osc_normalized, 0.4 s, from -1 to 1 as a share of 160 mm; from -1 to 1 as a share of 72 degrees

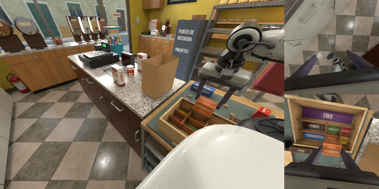R 191 -492 182, 1 -17 -99, 100 8 0, 78. L 217 466 93, 0 0 -100, 87 -50 0, 128. Base. Head -40 38. Camera 136 -56 474, 60 -51 -62, -64 -77 0

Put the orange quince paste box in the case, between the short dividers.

[0.006, 0.003, -0.246, 0.000, 0.000, 0.000, -0.16, 0.000, 0.000, 0.000, 0.000, 0.000, 0.000, -1.00, 0.000, 0.000, 0.000, 0.000, 0.000]
